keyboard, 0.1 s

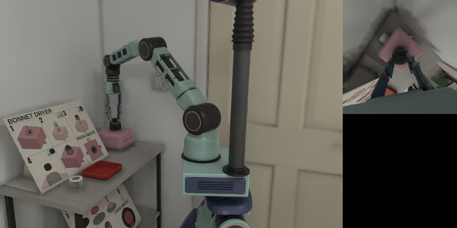R -295 365 1545, 0 100 1, 84 0 55, 40. Base. Camera 527, 0 22 97, 100 0 0

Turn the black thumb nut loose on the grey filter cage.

> s1 e12
